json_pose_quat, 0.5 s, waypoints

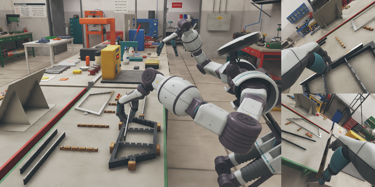R 583 -444 1196, 0 0 -100, 100 0 0, 119, tips 21 -14 152, 30 130 154, 6 130 155. L 716 391 993, 2 1 -100, -100 -10 -2, 0, tips 21 -49 154, 33 -70 154, 9 -69 155. Base. Camera 468 1476 1489, 16 -94 -31, -99 -17 0
{"right": {"position": [0.583, -0.444, 1.196], "rotation": [0.001, -0.707, -0.707, -0.001], "gripper": 0.119, "thumb": [0.021, -0.014, 0.152], "index": [0.030, 0.130, 0.154], "middle": [0.006, 0.130, 0.155]}, "left": {"position": [0.716, 0.391, 0.993], "rotation": [0.010, -0.740, 0.672, -0.007], "gripper": 0.000, "thumb": [0.021, -0.049, 0.154], "index": [0.033, -0.070, 0.154], "middle": [0.009, -0.069, 0.155]}, "base": [0.000, 0.000, 0.000]}

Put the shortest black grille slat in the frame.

{"right": {"position": [0.582, -0.445, 1.196], "rotation": [0.000, -0.707, -0.707, 0.000]}, "left": {"position": [0.617, 0.381, 0.975], "rotation": [-0.001, -0.740, 0.673, -0.003], "thumb": [0.023, -0.064, 0.149], "index": [0.033, -0.062, 0.152], "middle": [0.008, -0.060, 0.151]}, "base": [0.000, 0.000, 0.001]}
